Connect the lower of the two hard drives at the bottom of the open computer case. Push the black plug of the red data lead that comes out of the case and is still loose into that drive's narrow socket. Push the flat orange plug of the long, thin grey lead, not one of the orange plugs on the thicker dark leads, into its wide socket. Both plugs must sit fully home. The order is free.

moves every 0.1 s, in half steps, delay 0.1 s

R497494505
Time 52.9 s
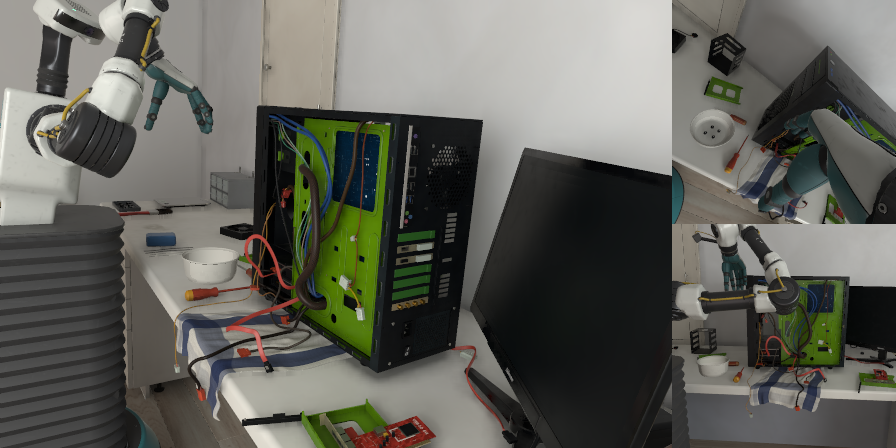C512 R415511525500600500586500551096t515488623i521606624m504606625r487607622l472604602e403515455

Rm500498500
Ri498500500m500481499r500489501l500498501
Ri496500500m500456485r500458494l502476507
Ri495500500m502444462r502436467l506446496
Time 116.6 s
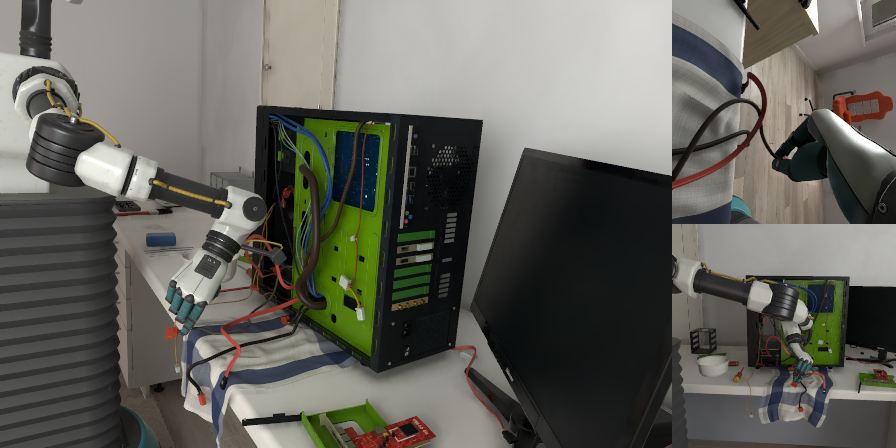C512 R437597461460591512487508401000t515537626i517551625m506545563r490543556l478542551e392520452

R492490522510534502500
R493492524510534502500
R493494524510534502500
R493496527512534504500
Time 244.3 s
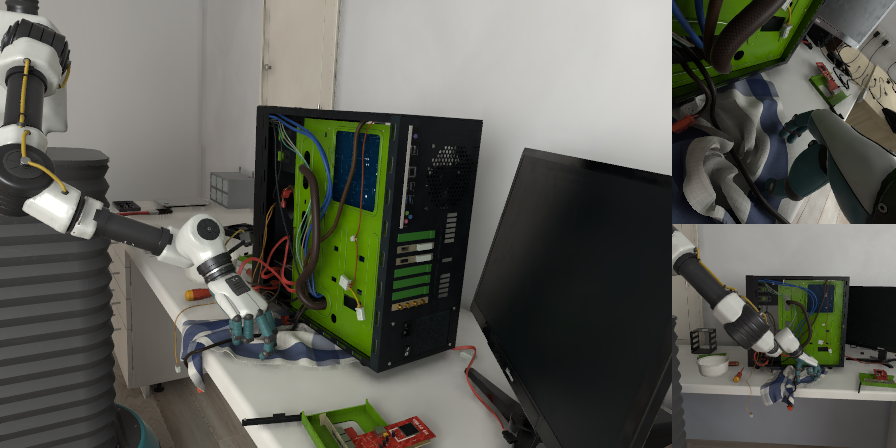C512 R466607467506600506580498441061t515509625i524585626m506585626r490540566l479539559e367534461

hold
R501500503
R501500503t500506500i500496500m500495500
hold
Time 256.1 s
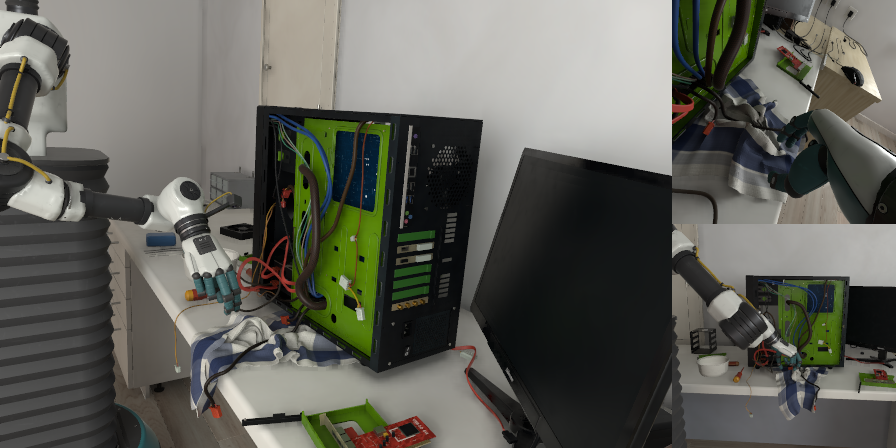C512 R450593482517598510552500415042t515518624i524576626m506576625r490541566l478539560e360532457

R484502516
R493500507499500502500
R499498502499500502500
hold
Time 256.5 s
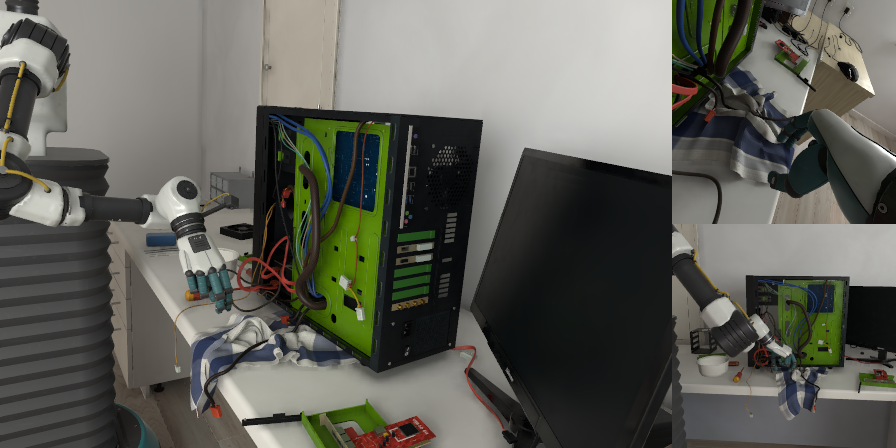C512 R446593485515598509551500414042t515518624i524576626m506576625r490541566l478539560e357538461

hold
R499502497499500502500t500490500i500509500m500509500
R498508492496500502500
R497518483494500505500
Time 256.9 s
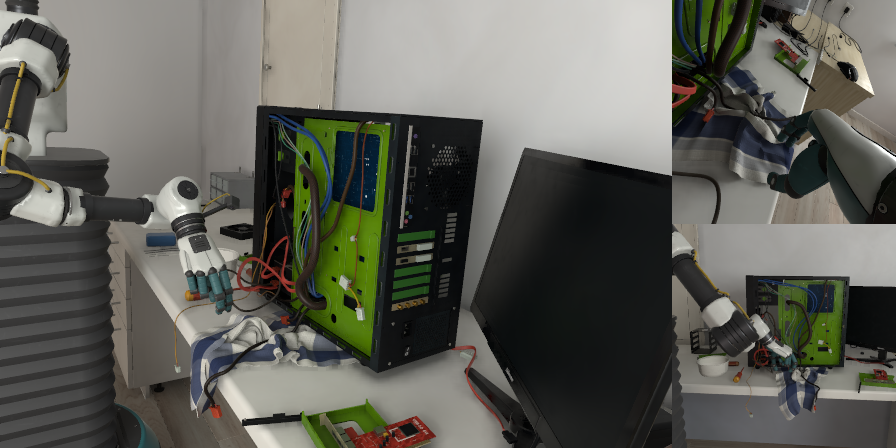C512 R446594484514599508550500414051t515514625i524580626m506580625r490541566l478539560e357538461

R496524481493500507500
R495528482494500505500
R496532488495500504500
R497534493
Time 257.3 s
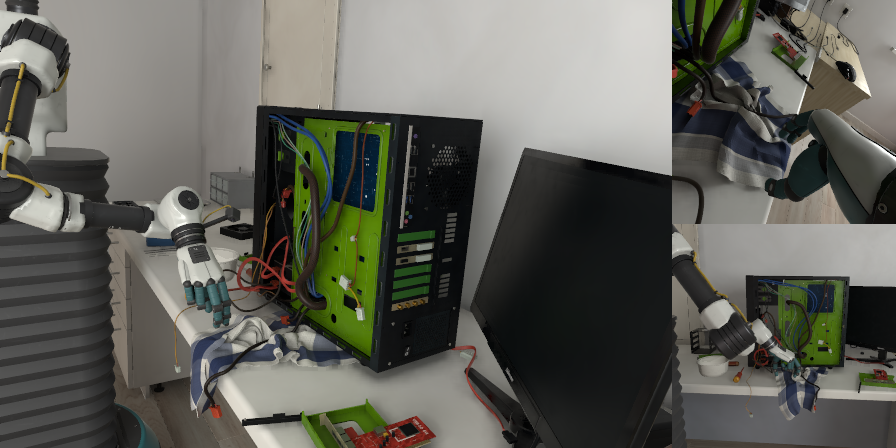C512 R445599480510599504550498414061t515509624i524584626m506585625r490541566l478539560e356539463

R499536497
R500530500
R500522500
hold
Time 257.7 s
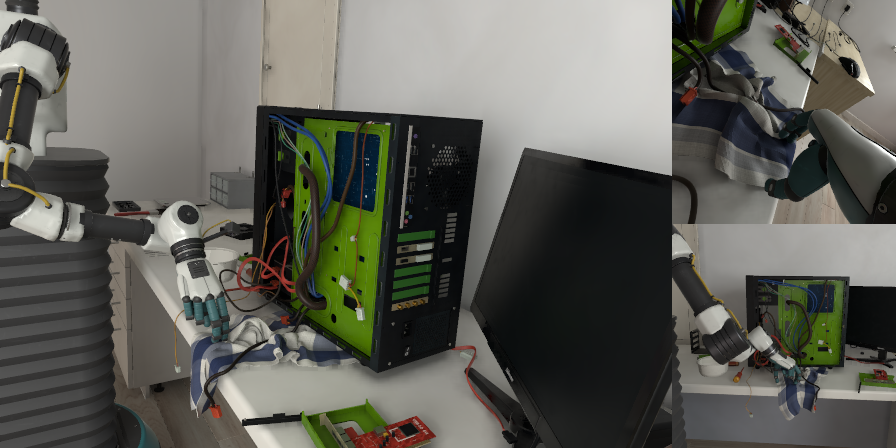C512 R445606479510599503550498414061t515508624i524584626m506585625r490541566l478539560e355543467

R499502502
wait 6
R501498503
R501500503
hold
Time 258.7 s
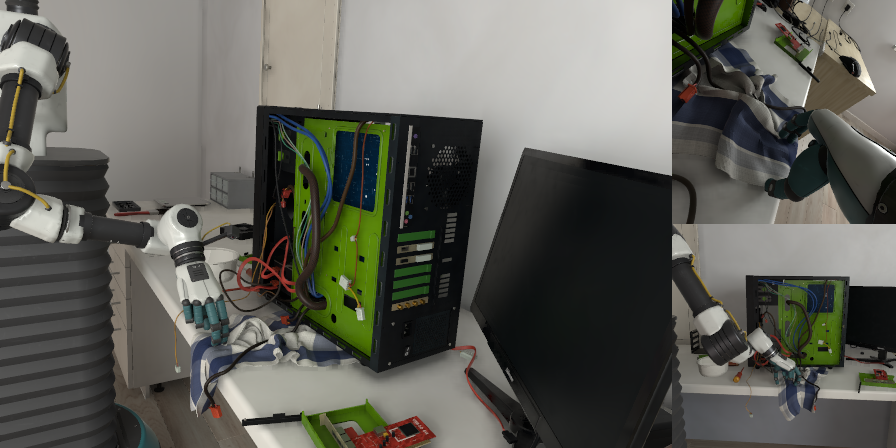C512 R445607479510599503550498414061t515508624i524585626m506585625r490541566l478539560e354544468

hold
R502500501
Rt500506500i500495500m500495500
hold
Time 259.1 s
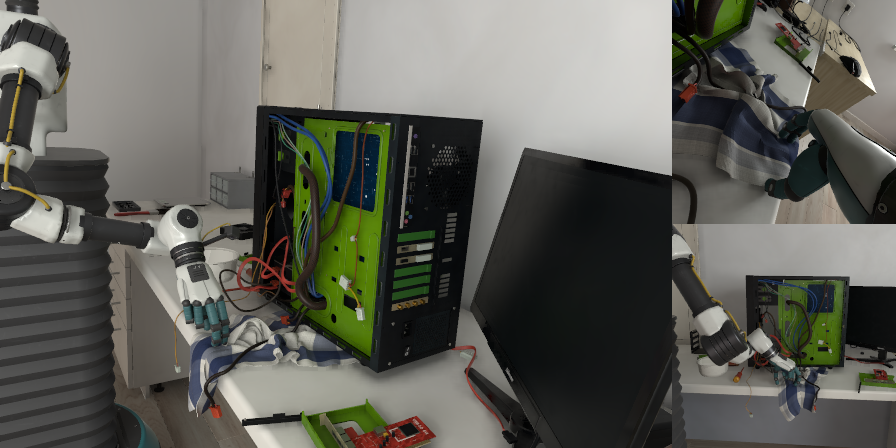C512 R445607479510599503550498414061t515508624i524585626m506585625r490541566l478539560e354544469

Rm500495500
Rt500504500i500495500m500495500
Rt500504500i500495500m500495500
Rt500504500i500495500
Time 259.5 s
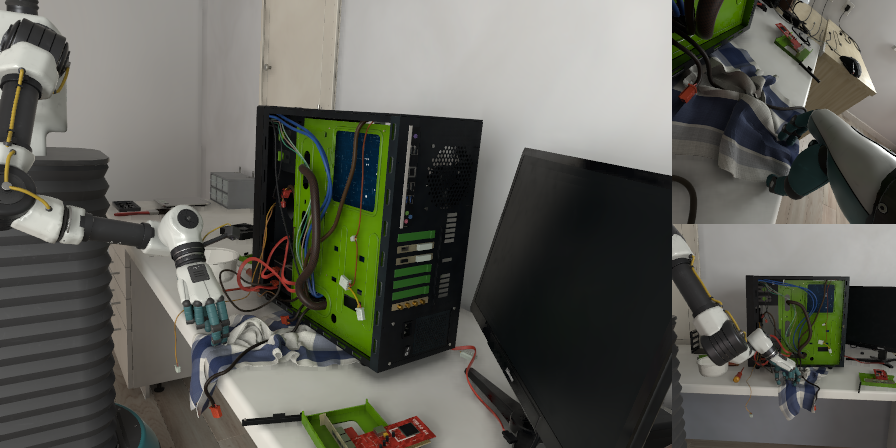C512 R446607479510599503550498414051t515514624i524579626m506580625r490541566l478539560e354544469

R498500503t500504500i499494500m500496501
Rt500504500i499494500m500496501
Rt500504500i500494500m500496500
Rt500504500i500494500m500495500
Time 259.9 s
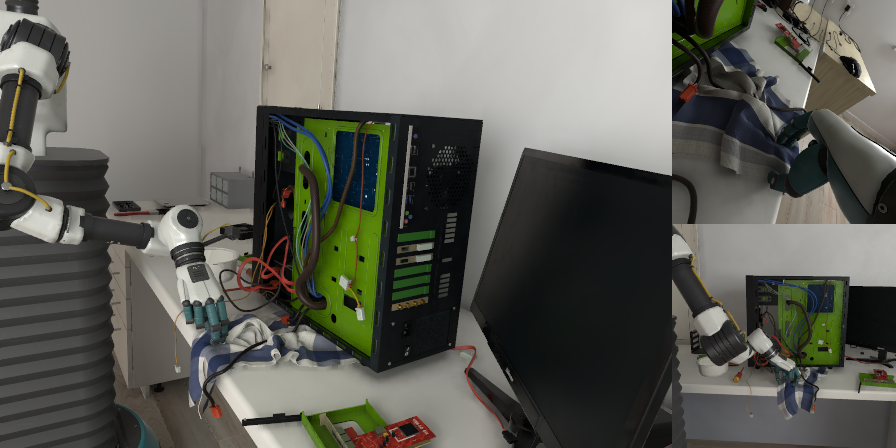C512 R445607479510599503550497414040t515519624i524572626m506575625r490541566l478539560e354544469

Rt500504500i500494500m500495500
Rt500504500i500494500
Rt500505500i500494500m500496501
Rt500505500i500493500m500496501
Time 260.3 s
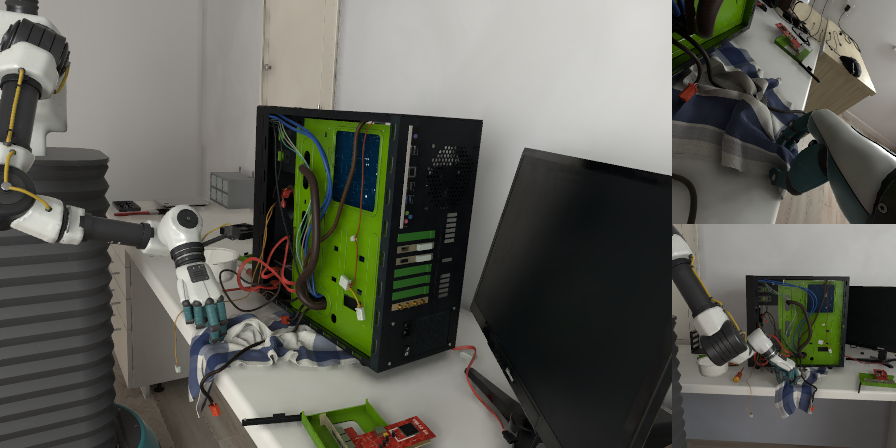C512 R445607479510599503550497414030t515523624i524566626m506570625r490541566l478539560e354544469

Rt500505500i500493500m500496501
Rt500505500i500493499m500495500
Rt500505500i500493499m500495500
R501498503t500505500i500493499m500495500
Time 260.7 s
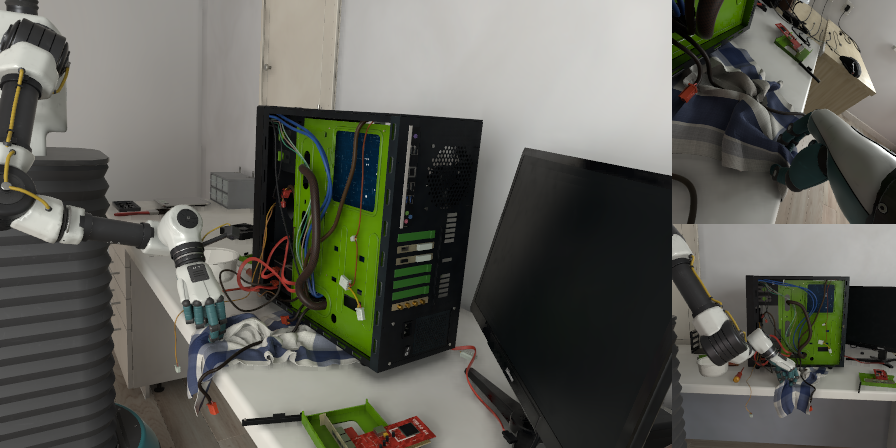C512 R445607479510599503550497414018t515529625i524558626m506564625r490541566l478539560e354544469

Rt500505500m500496501
R500500500t500506500i500495500m500496501
Rt500506499i500495499m500495500
R499500502t500507499i499495499m500495500
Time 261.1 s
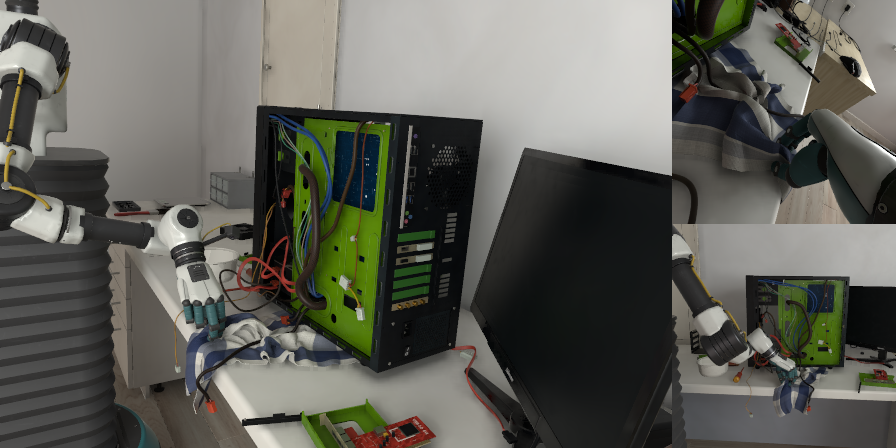C512 R445607479510599503550498414008t515533625i524552626m506558625r490541566l478539560e354544469

Rt500507500i499495499m500494500
Rt500506500m500495500
Rt500502499m500494500
Rt500508498m500498499
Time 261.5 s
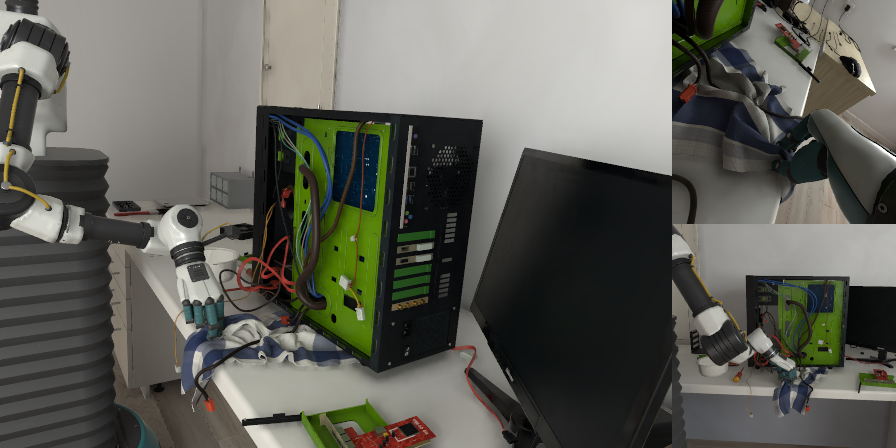C512 R445607479510599503550498414002t515535626i524549625m507553626r490541566l478539560e354544469

R501500503t501515495i498495498m499496497r500500499l501501499
R501498503t502523493i497493497m499494496r500500497l501500497
R499498502t503526491i497491496m499491495l501501497
Rm499491496r500500497
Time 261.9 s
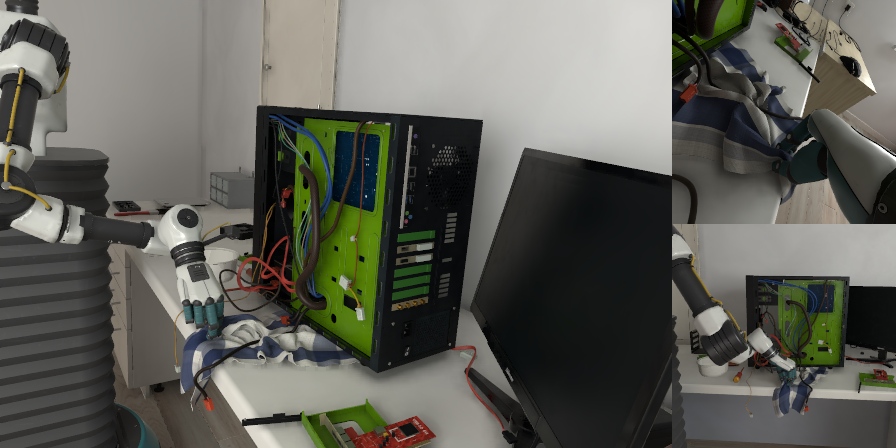C512 R445607479510599503550498414001t514535626i524548625m506552625r490541565l479539559e354544469

Rr500500497l501501497
R502500501
Rr500500497
Rr500501497l500500498
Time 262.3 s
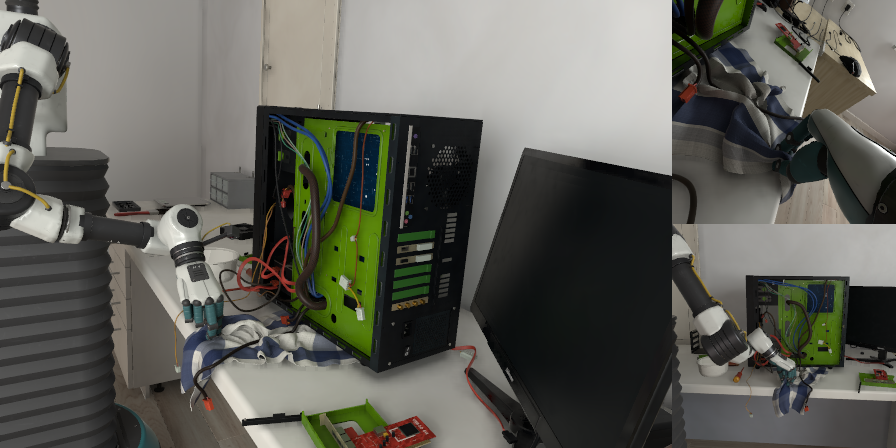C512 R445607479510599503550498414000t514535626i525547624m506552625r490541561l479540555e354544468

Rl500500498
Rr500501497l500500498
Rl500501498
R501496503
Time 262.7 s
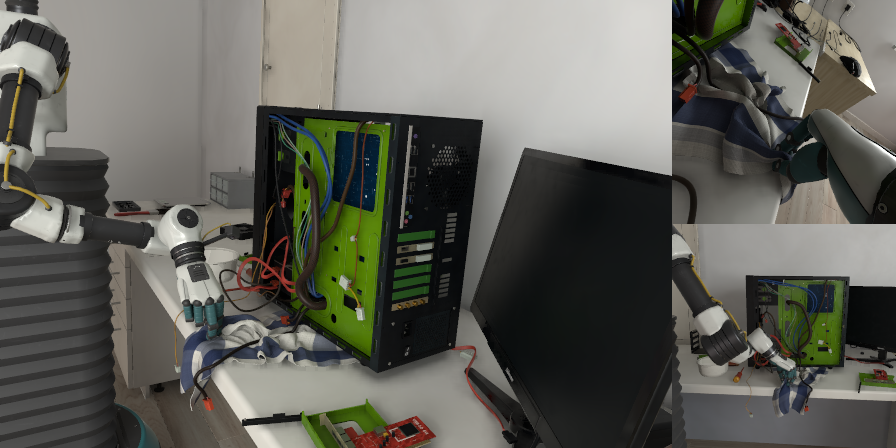C512 R445607479510599503550498414000t514535626i525547624m506552625r490542558l479540552e354544469

R499494504501500498500r500501499
R500490507504498498500l500501499
R501484513506498495500
R502478518510498492500r499501499
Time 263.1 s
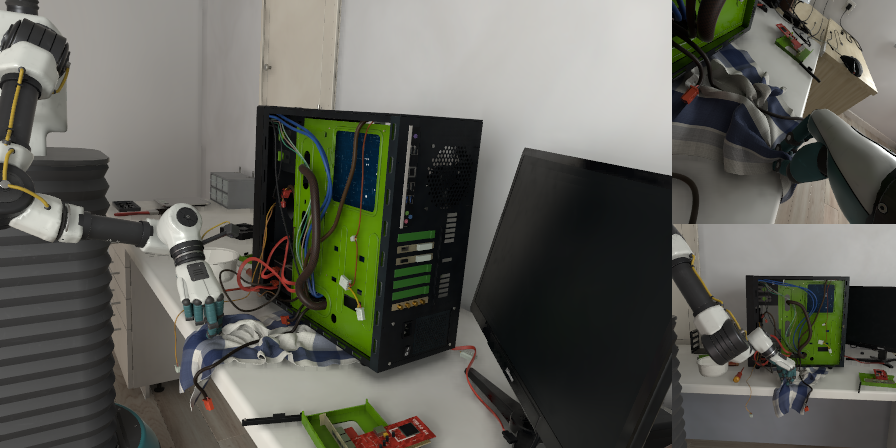C512 R445606480511599505551499414000t514535626i525547624m506552625r490542556l478541551e354543468

R502478521508498491500
R505482525508498491500
R507490529507498490500
R507494529506498492500
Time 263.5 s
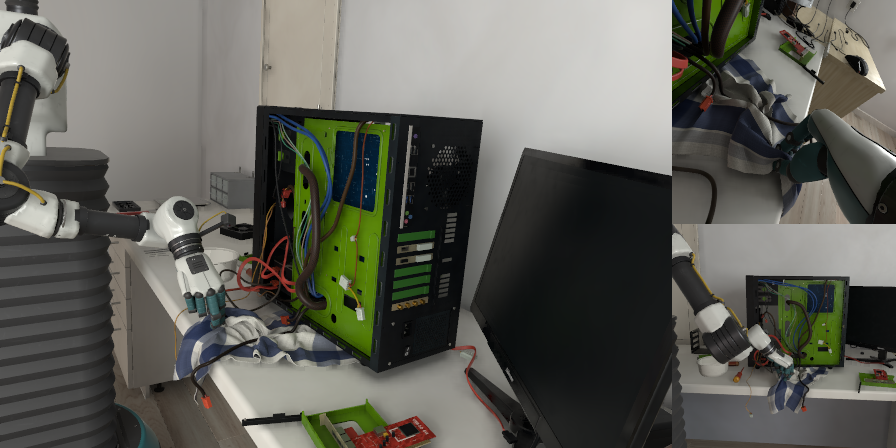C512 R446603484517598511552501415000t514535626i525547624m506552625r490543556l478542551e353542465

R508498530506498492500
R509500528504498491500
R509504528504498491500
R509504528503498492500
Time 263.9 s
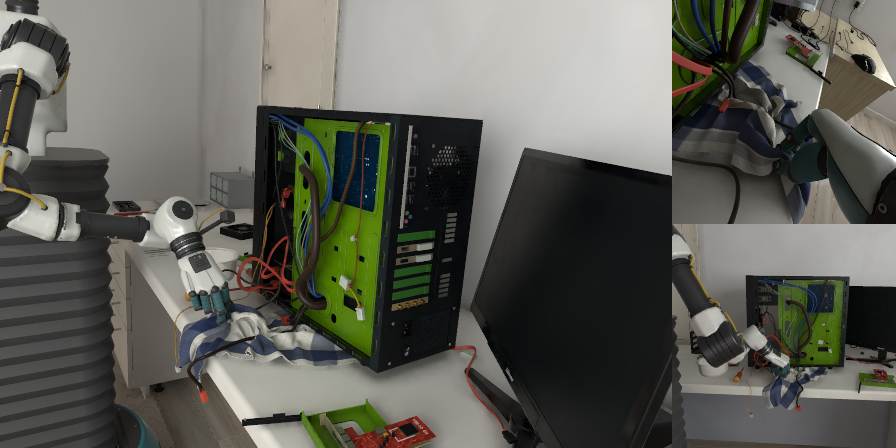C512 R448603490522596515553501415000t514535626i525547624m506552625r490543556l478542551e352545469

R507504525503498495500
R505502518503498495500
R503500509
hold
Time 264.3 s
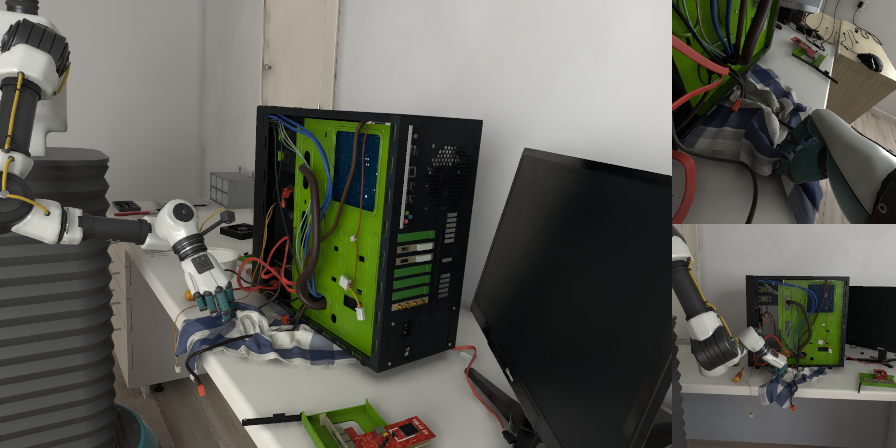C512 R450604494526595517554501416000t514535626i525547624m506552625r490543556l478542551e351548473

R501498503
hold
hold
hold
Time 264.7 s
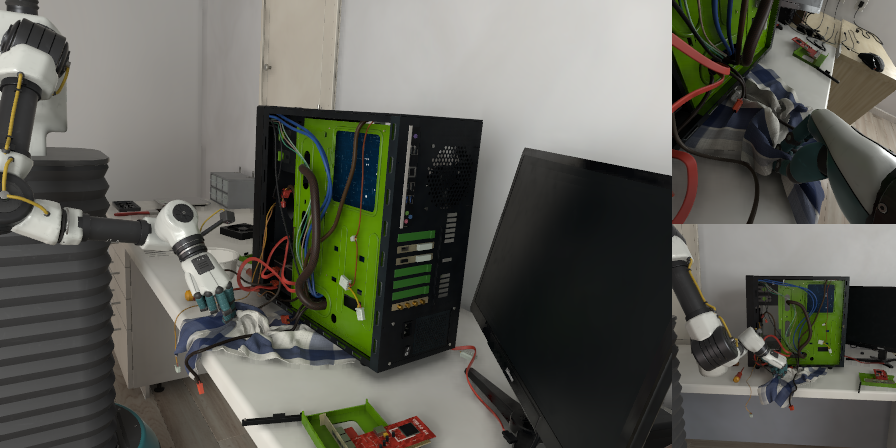C512 R450604494526595517554501416000t514535626i525547624m506552625r490543556l478542551e350548474

hold
R500498500
hold
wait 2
R506498502
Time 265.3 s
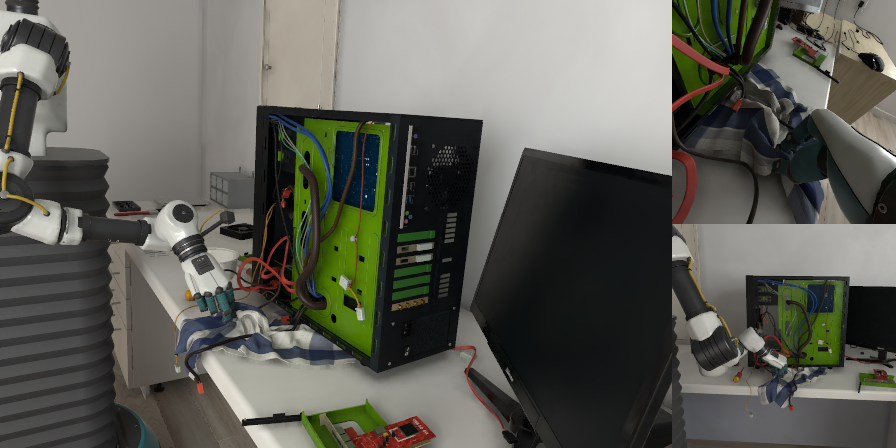C512 R450604494526595517554501416000t514535626i525547624m506552625r490543556l478542551e350548474

R512498501501500496500
R517496500503502492500
R521496498504502491500
R526496498506500492500
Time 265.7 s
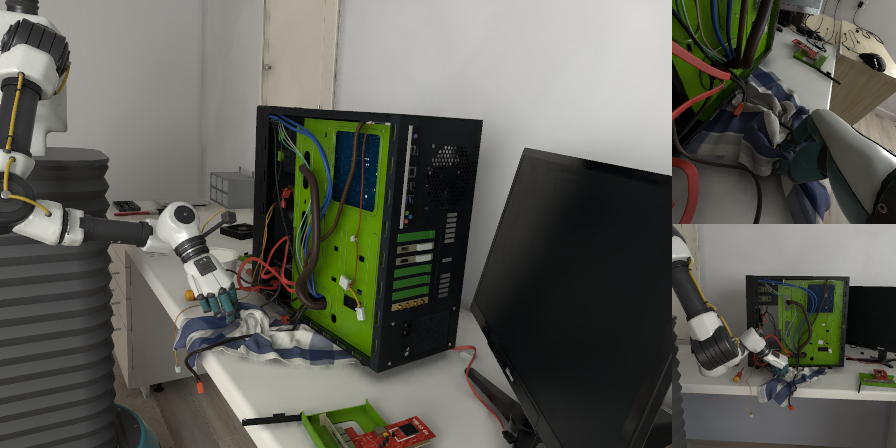C512 R452604493529594518554500416000t514535626i525547624m506551625r490543556l478542551e351548474

R528498498506500492500
R527496497504500491500
R526496498504500491500
R520496499503500492500
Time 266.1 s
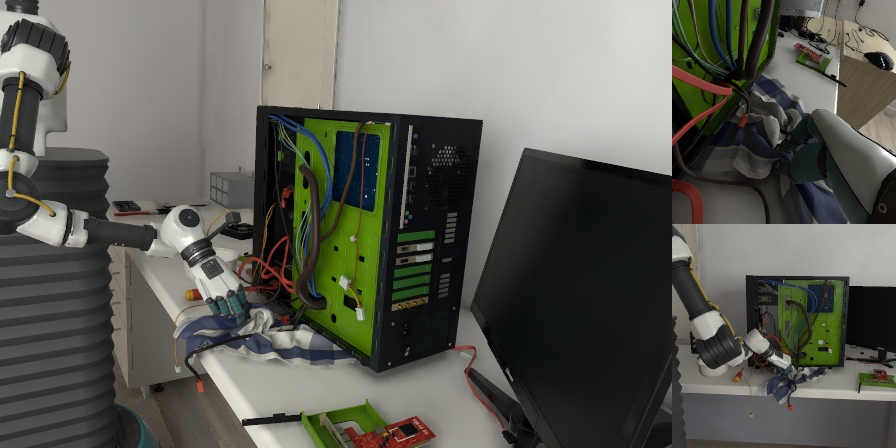C512 R458604493534591521554500416000t514535626i525547624m506551625r490543556l478542551e354547473

R514498500503500495500
R507498500
hold
hold
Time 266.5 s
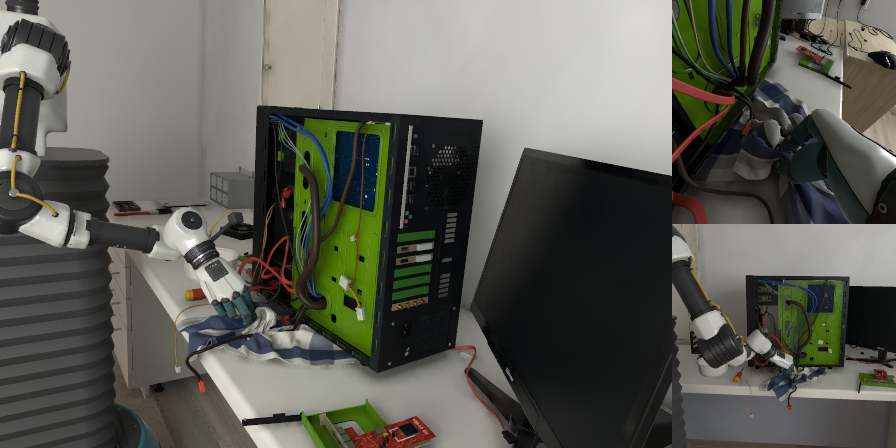C512 R460604492537590523554500416000t514535626i525547624m506551625r490543556l478542551e355547473

R501496503
hold
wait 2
R502500497499500502500
R506502495
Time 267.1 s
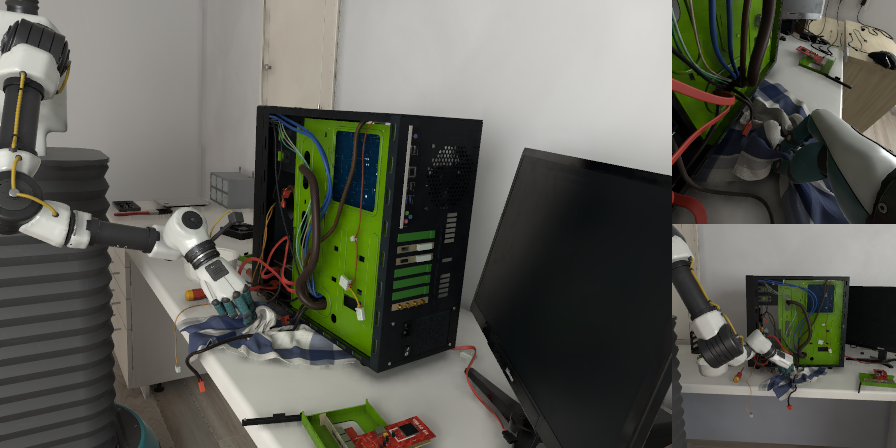C512 R461604492537590523554500416000t514535626i525547624m506551625r490543556l478542551e355547473

R507504493499500502500
R507504493t503524492m500493496
Rt502514495i499501500m500500498r500499502l500499501
Rt501496498i501515502m501514500r500499503l501499503
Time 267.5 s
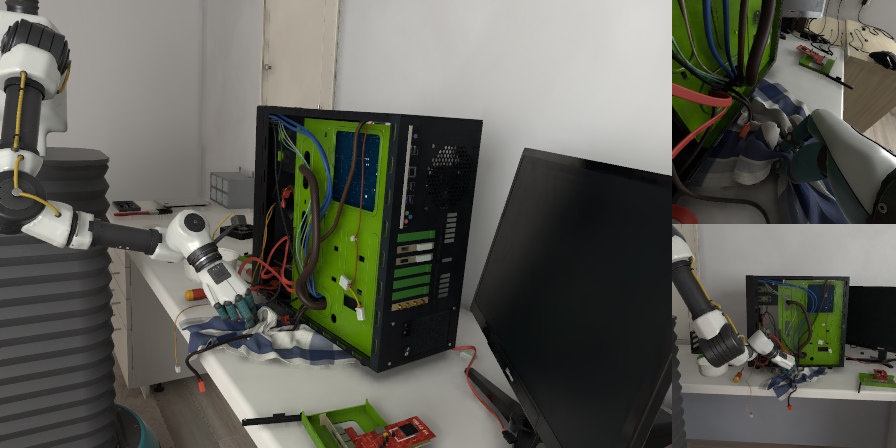C512 R462605491536590523554500416000t514535626i525547624m506552625r490543556l478542551e356547473

Rt501484498i500527501m500523500r500498508l501498508
Rt501480499i500526500m500523500r500499505l501498505
Rm500514500l500499503
Rt500493500i499507499m500505500r500500502l500500502
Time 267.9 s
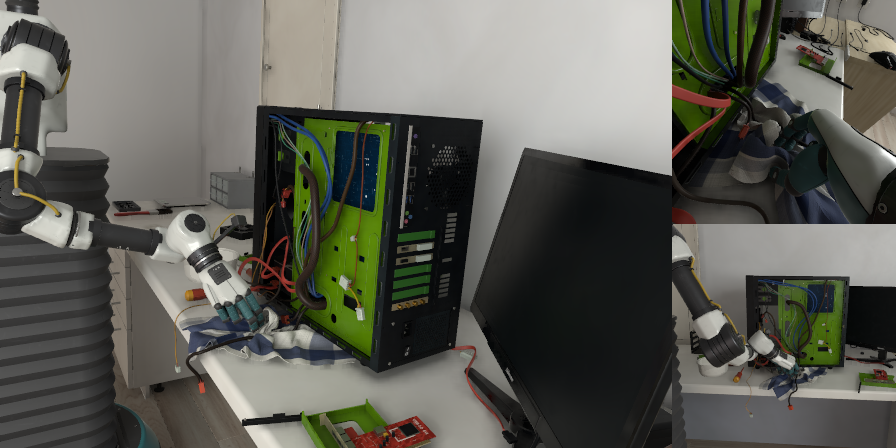C512 R462605491536590523554500416037t515521624i525572626m506574625r490541563l479539557e357547473

hold
Rr500500502
Rr500500502l500500501
hold
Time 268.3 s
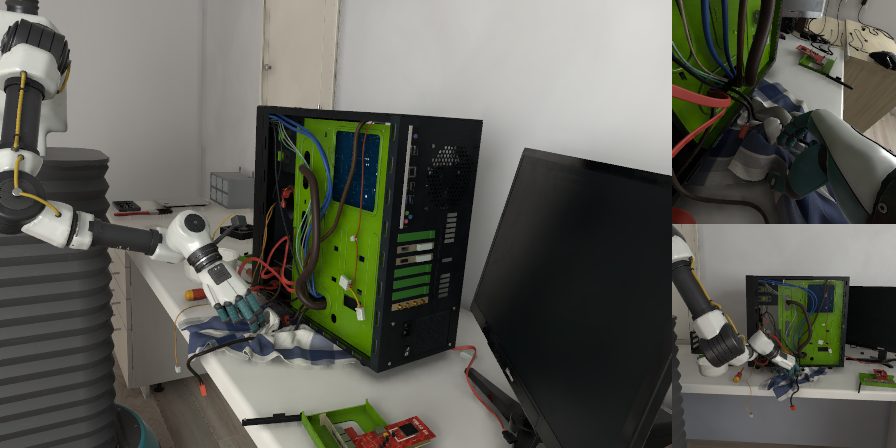C512 R462605490536590523554500416044t515517624i524575625m506576625r490541564l478539559e356547473

Rr500499501
Rl501500501
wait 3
R497484501497502501500
R494468498496502499500
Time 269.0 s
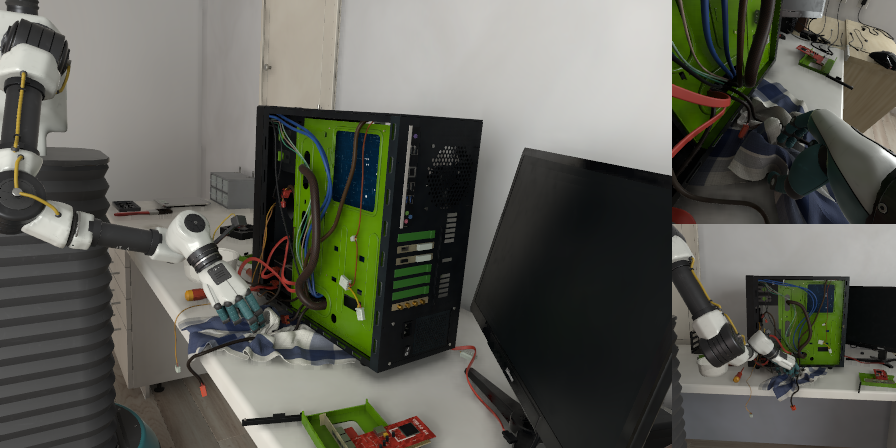C512 R462605491536590523554500416044t515517624i524575625m506576625r490540566l479539560e356547473

R491448496493502500500
R485436494491502499500
R477432494490504498500
R469434496486506495500
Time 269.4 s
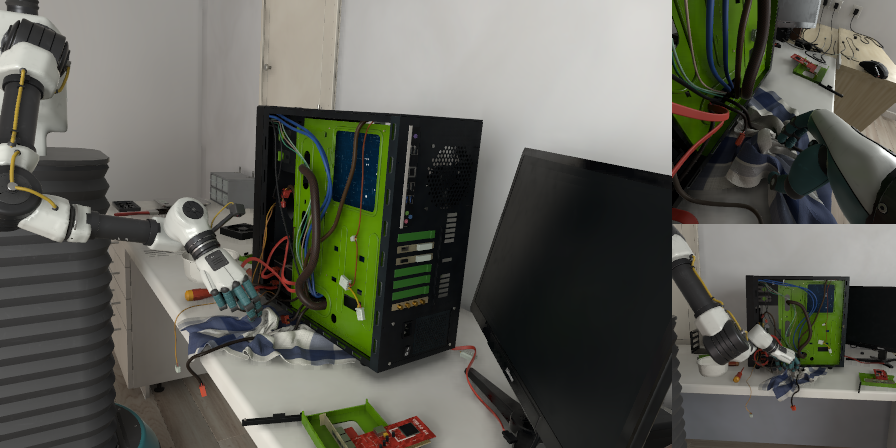C512 R460597489537591518552496415044t515517624i524576625m506576625r490540566l479539560e356544468

R461440497485508494500
R452444499483508493500
R444452500486508493500
R439458504486506493500
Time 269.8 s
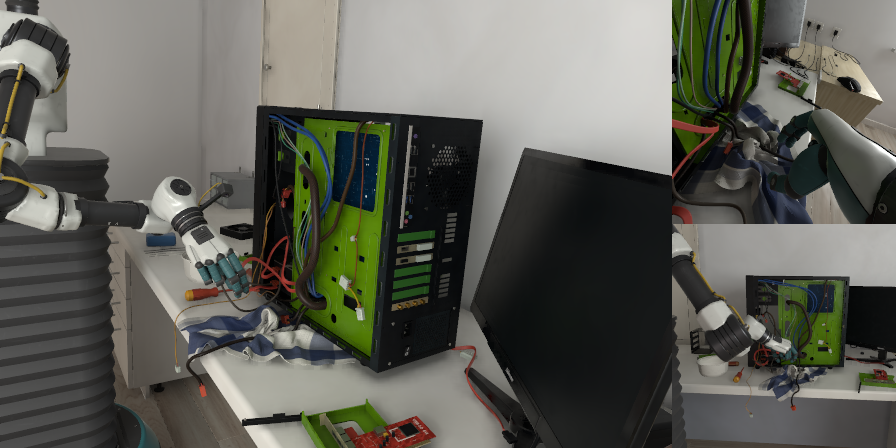C512 R453585488541591508548486413044t515517624i524576625m506576625r490540566l479539560e353540463

R435464506486506495500
R437470507490504498500
R447478507492504497500
R462484505494502498500
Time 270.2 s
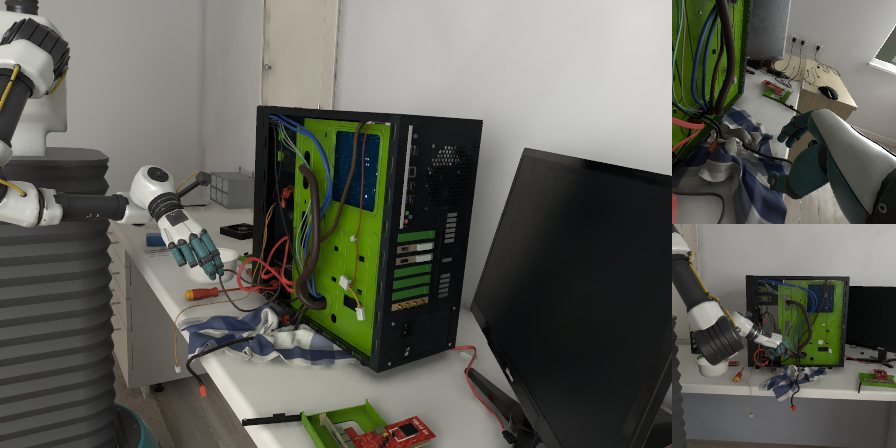C512 R441578488544590498544477413044t515517624i524576625m506576625r490540566l479539560e344540463

R479492505
R492496504
hold
hold
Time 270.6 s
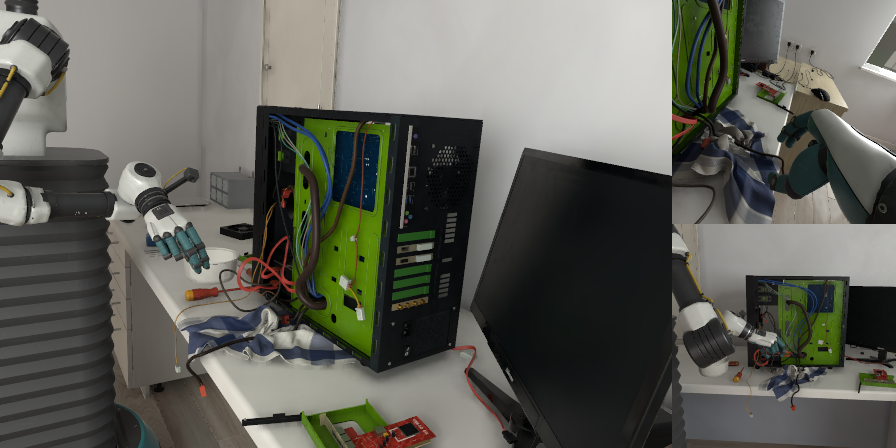C512 R435576488545589496543474413044t515517624i524576625m506576625r490540566l479539560e339540464

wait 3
R501498506
hold
R502498504
hold
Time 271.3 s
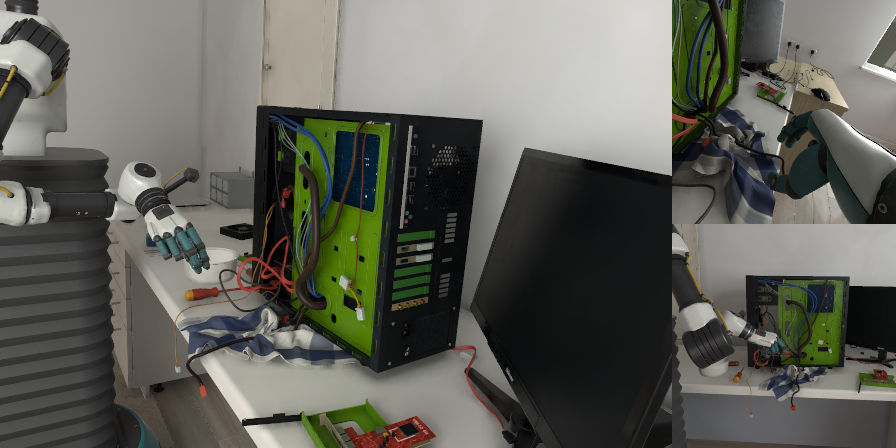C512 R435576488545589496543474413044t515517624i524576625m506576625r490540566l479539560e339541464

hold
R501496503
R501486503e502488497
R501470503e501472498
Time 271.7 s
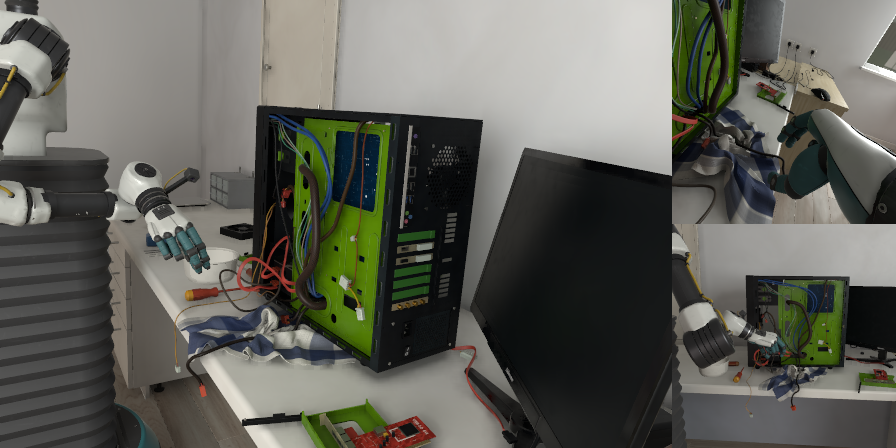C512 R436576488545589496543474413044t515517624i524576625m506576625r490540566l479539560e339541464

R501452503e501456498
R501444503e502448497
R501444503e502448497
R501452503e500452500
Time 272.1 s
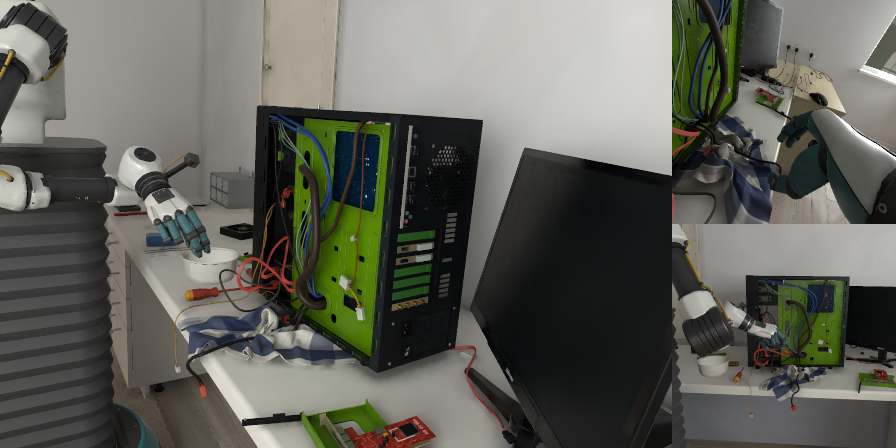C512 R436567488545589496543474413044t515517624i524576625m506576625r490540566l479539560e339534464

R501464503e497460505
hold
hold
hold
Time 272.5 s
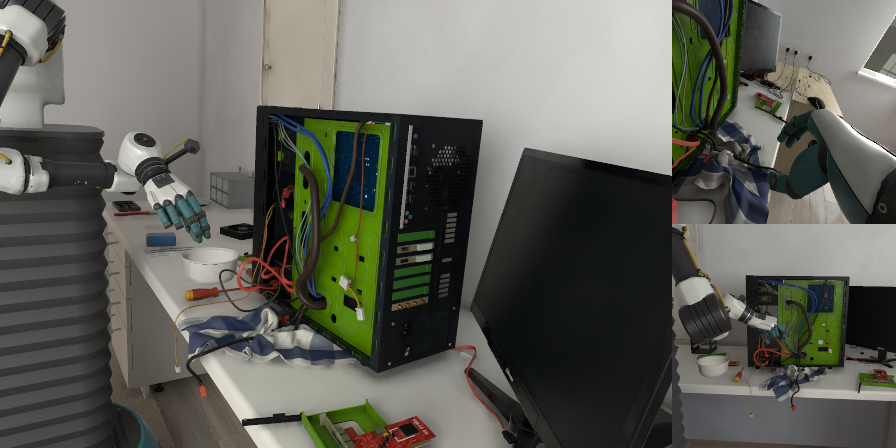C512 R435561488545589496543474413044t515517624i524576625m506576625r490540566l479539560e339526465

hold
hold
hold
Rt500488500i500513500m500512500
Rt500476500i500525500m500524500
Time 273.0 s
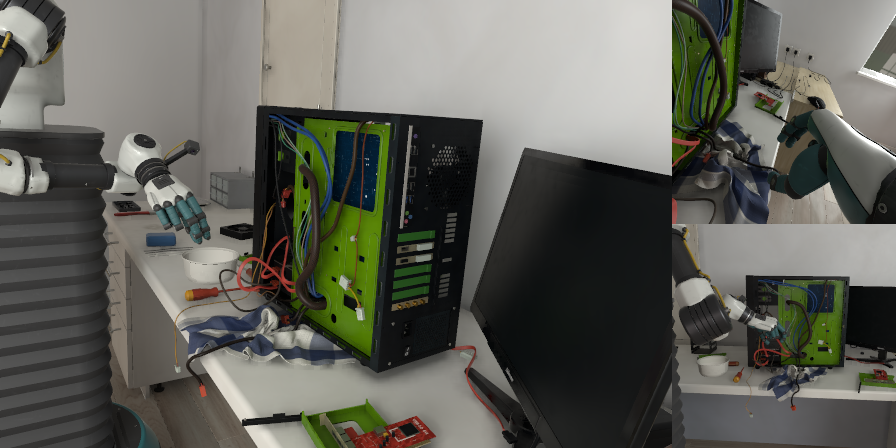C512 R436561488545589496543474413044t515517624i524576625m506576625r490540566l479539560e338527465

Rt500472499i500528499m500528500
hold
hold
hold
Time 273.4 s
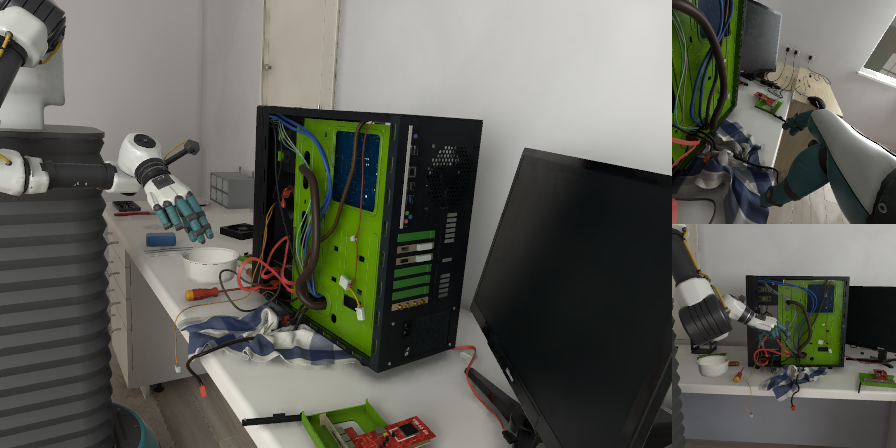C512 R435561488545589496543474413096t515490624i524604624m506604625r490540566l479539560e338527465

hold
hold
hold
hold
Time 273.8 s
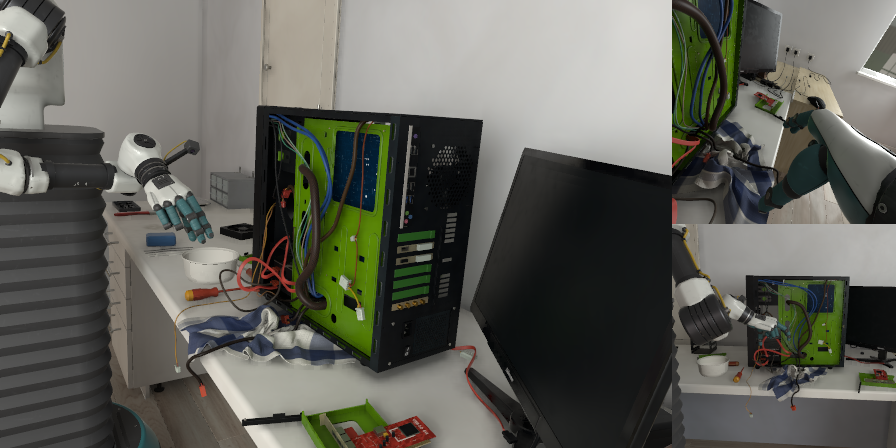C512 R435561488545589496543474413096t515488623i524606624m506606625r490540566l479539560e338527465

hold
hold
hold
hold
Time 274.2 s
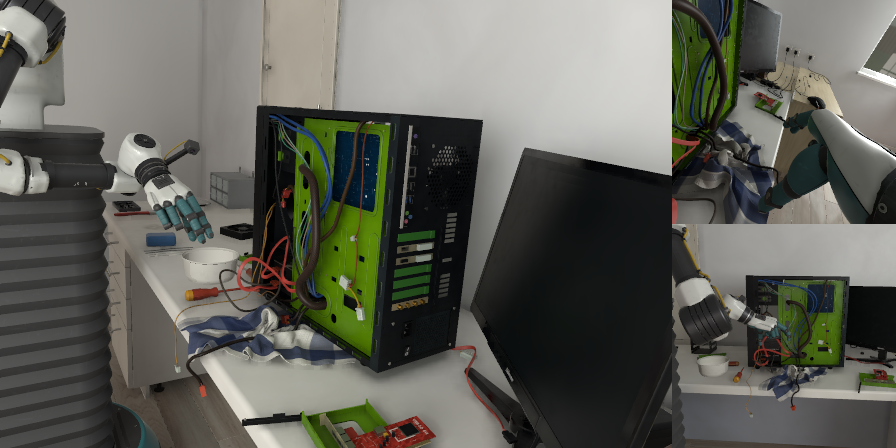C512 R435561488545589496543474413096t515488623i524606624m506606625r490540566l479539560e339527465

done
